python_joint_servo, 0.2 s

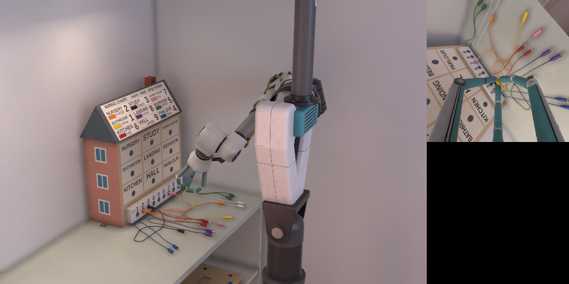R joints 74 65 -116 139 22 -89 -18, 472 -314 149, 49 -33 -81, -14 88 -44, 9, tips 0 -11 198, 9 5 199, -9 6 199. Torso joints 522. Base. Camera -473 1439 1011, 41 -85 -33, -90 -43 -1
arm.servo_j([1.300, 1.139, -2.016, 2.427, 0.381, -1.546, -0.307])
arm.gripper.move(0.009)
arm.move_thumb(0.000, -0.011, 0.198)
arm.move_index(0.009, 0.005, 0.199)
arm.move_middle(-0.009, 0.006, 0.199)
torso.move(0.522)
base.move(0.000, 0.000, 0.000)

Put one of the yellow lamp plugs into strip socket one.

arm.servo_j([1.242, 1.131, -2.166, 2.354, -0.038, -1.412, -0.472])
arm.gripper.move(0.000)
arm.move_thumb(0.000, -0.008, 0.197)
arm.move_index(-0.005, 0.001, 0.194)
arm.move_middle(0.005, 0.001, 0.194)
